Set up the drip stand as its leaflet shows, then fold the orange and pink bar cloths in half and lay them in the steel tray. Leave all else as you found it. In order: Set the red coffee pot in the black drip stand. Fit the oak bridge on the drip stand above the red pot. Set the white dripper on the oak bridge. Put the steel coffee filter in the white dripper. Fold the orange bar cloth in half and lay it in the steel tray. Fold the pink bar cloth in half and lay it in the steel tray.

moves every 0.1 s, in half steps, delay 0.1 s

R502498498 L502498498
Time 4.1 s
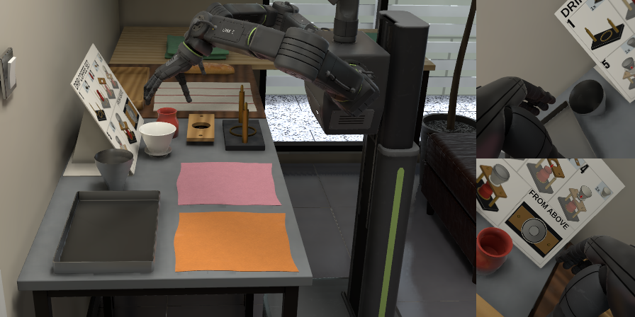C524 R462660759500600500400500490080t513490603i518589604m503590605r489590602l476588586e540625813 L458640635500600500599500510081t513510603i518411604m503410605r489410602l476412586e534595581

B498501496
B495503486
B490506472
L506498500 B484509458
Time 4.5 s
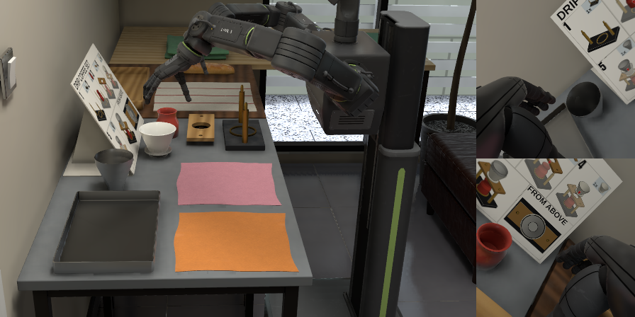C524 R465660762500600500400500493080t513490603i518589604m503590605r489590602l476588586e543625813 L458640638500600500600500507081t513510603i518411604m503410605r489410602l476412586e533595582

B479512446
B476514437
B475516431
B473517428
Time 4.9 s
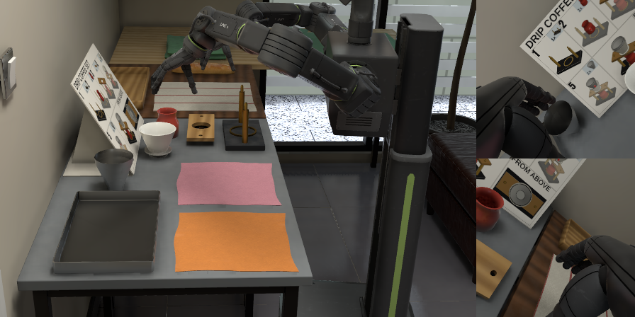C524 R489659776500600500400500510080t513490603i518589604m503590605r489590602l476588586e572625814 L461640656500600500600500490081t513510603i518411604m503410605r489410602l476412586e526595587

B473517427
R502498498 B474516429
B476515434
B478513442
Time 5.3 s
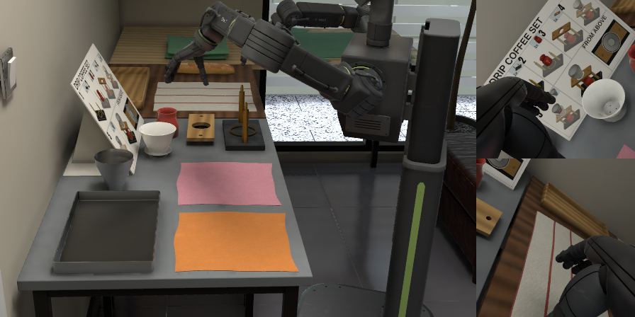C524 R522659789500600500405500531080t513490603i518589604m503590605r489590602l476588586e611625808 L469640677500600500595500469081t513510603i518411604m503410605r489410602l476412586e517595596

B482511452
B487508465
B492505479
hold
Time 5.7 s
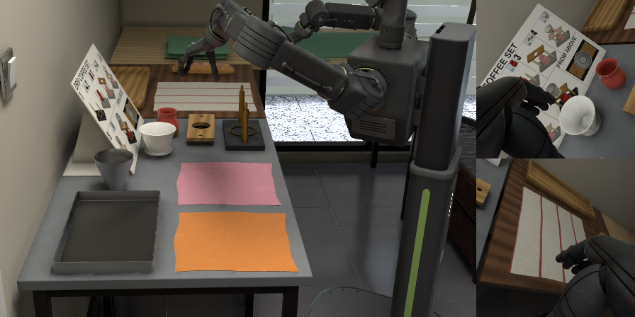C524 R543659792500600500410500543080t513490603i518589604m503590605r489590602l476588586e636625798 L476640688500600500590500457081t513510603i518411604m503410605r489410602l476412586e512595603

hold
hold
hold
hold
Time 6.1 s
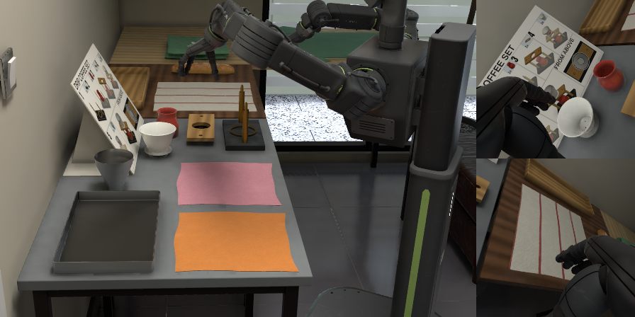C524 R543660793500600500410500544080t513490603i518589604m503590605r489590602l476588586e639625797 L475640689500600500590500456081t513510603i518411604m503410605r489410602l476412586e511595603

L493512514500502500500t500497501i500504501m500504500r500504500l500503502
L480526535500504500500t500496501i500505501m500505500r500505500
L464546560500506500500t500495501m500505500r500505500l500503502
L453558575500508500500t500491502i500506501
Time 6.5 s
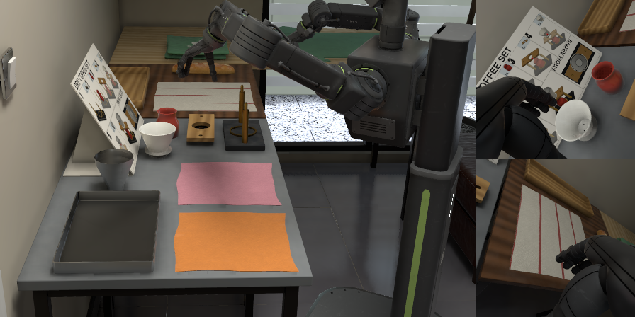C524 R544659792500600500410500544080t513490603i518589604m503590605r489590602l476588586e639625797 L474642692501600500589499455079t513507604i518416605m503415605r490414602l476415587e510596606

L448568585502510500500t500499500i500501500
L446570589502510502500i500499500e469534596
L446572591502510502500e473540600
L446570591502510502500e479544601
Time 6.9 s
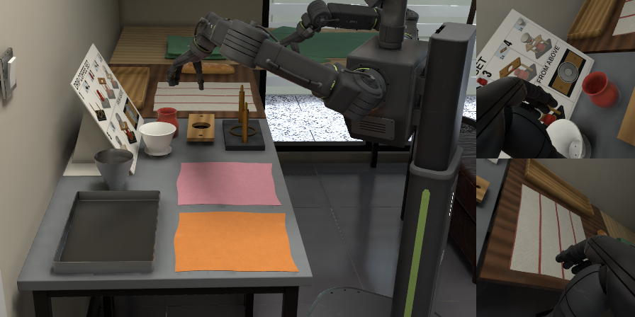C524 R543659792500600500410500544080t513490603i518589604m503590605r489590602l476588586e639625797 L464654707501600499587499450075t513504605i518417606m503416605r490416602l476416588e505600620

L446570593502510502500
L444570590502510502500
L446568589502510502500
L450564583502508502500
